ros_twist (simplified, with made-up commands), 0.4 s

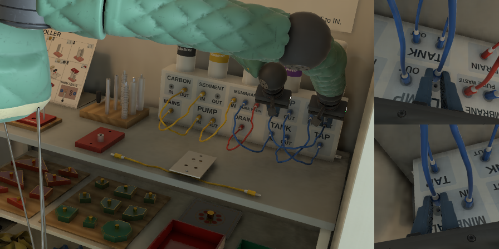R 1061 -213 993, 52 38 -77, -58 81 1, 13. L 960 -70 993, 52 37 -77, -58 81 0, 13. Base. Camera -172 -1197 1535, 53 77 -37, 84 -53 9

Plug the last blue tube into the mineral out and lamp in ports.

right_twist: {linear: {x: 0.014, y: -0.003, z: 0.012}, angular: {x: 0.00, y: 0.00, z: 0.00}}
right_gripper: {position: 0.000}
left_twist: {linear: {x: -0.001, y: 0.017, z: 0.012}, angular: {x: 0.00, y: 0.00, z: 0.00}}
left_gripper: {position: 0.000}
cmd_vel: {linear: {x: 0.000, y: 0.000}, angular: {z: 0.000}}
